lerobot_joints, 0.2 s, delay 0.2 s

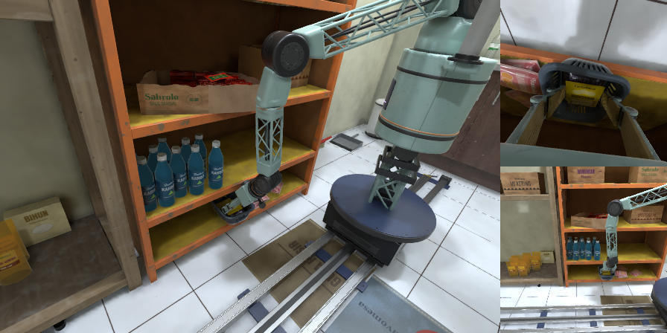R joints -45 105 82 56 -39 9, 647 367 167, 56 -18 -81, 31 95 0, 96. Torso joints 97. Base. Camera 165 1221 1005, 37 -77 -52, -87 -48 9
{"j1.pos": -45.0, "j2.pos": 105.0, "j3.pos": 81.7, "j4.pos": 55.8, "j5.pos": -39.3, "j6.pos": 9.3, "grip.pos": 54, "t1.pos": 96.5, "forward.pos": 0.0, "left.pos": 0.0, "turn_left.pos": 0.0}

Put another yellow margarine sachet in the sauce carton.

{"j1.pos": -45.2, "j2.pos": 104.9, "j3.pos": 82.1, "j4.pos": 55.5, "j5.pos": -39.6, "j6.pos": 9.8, "grip.pos": 36, "t1.pos": 96.5, "forward.pos": 0.1, "left.pos": 0.1, "turn_left.pos": 0.0}
